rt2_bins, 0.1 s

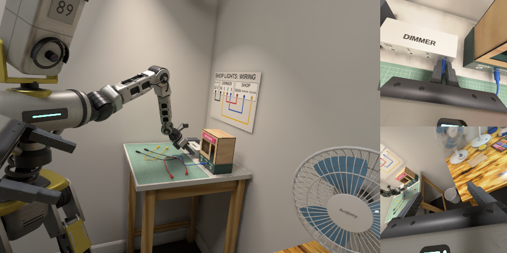R 370 -135 1090, 55 72 -43, 64 -69 -32, 110. L 232 712 854, 49 55 -68, 75 -66 0, 10. Base. Camera 704 -347 1256, -41 88 -21, 89 44 9

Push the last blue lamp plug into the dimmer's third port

0 128 128 128 128 128 128 0 128 128 128 128 128 128 194 128 128 128
